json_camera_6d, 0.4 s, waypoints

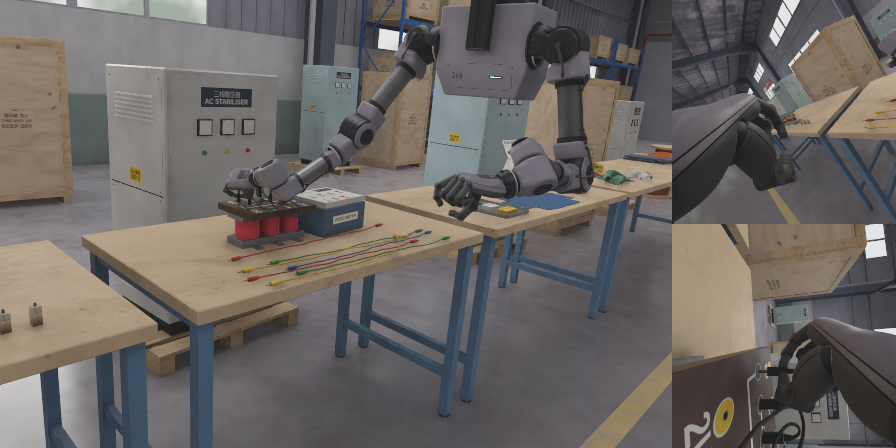R -326 -93 1786, -16 42 89, -94 -34 -2, 1, tips 14 34 109, 21 54 110, 5 45 62, -12 44 55, -28 40 51. L 244 -28 1217, -65 74 15, 75 60 29, 10, tips 16 -29 108, 22 -63 109, 5 -44 74, -11 -40 66, -27 -38 59. Base. Camera 552, 7 -96 -26
{"right": {"position": [-0.326, -0.093, 1.786], "rotation": [-0.293, 0.842, -0.453, -0.942, -0.336, -0.015], "gripper": 0.001, "thumb": [0.014, 0.034, 0.109], "index": [0.021, 0.054, 0.110], "middle": [0.005, 0.045, 0.062], "ring": [-0.012, 0.044, 0.055], "little": [-0.028, 0.040, 0.051]}, "left": {"position": [0.244, -0.028, 1.217], "rotation": [-0.124, -0.306, 0.944, 0.747, 0.597, 0.292], "gripper": 0.010, "thumb": [0.016, -0.029, 0.108], "index": [0.022, -0.063, 0.109], "middle": [0.005, -0.044, 0.074], "ring": [-0.011, -0.040, 0.066], "little": [-0.027, -0.038, 0.059]}, "base": [0.000, 0.000, 0.000]}

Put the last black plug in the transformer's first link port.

{"right": {"position": [-0.325, -0.093, 1.783], "rotation": [-0.293, 0.836, -0.464, -0.942, -0.336, -0.011], "gripper": 0.000, "thumb": [0.016, 0.044, 0.104], "index": [0.020, 0.045, 0.104], "middle": [0.005, 0.045, 0.063], "ring": [-0.012, 0.044, 0.055], "little": [-0.028, 0.041, 0.051]}, "left": {"position": [0.244, -0.028, 1.217], "rotation": [-0.124, -0.306, 0.944, 0.747, 0.597, 0.292], "gripper": 0.010, "thumb": [0.016, -0.029, 0.108], "index": [0.022, -0.063, 0.109], "middle": [0.005, -0.044, 0.075], "ring": [-0.011, -0.040, 0.066], "little": [-0.027, -0.038, 0.059]}, "base": [0.000, 0.000, 0.000]}
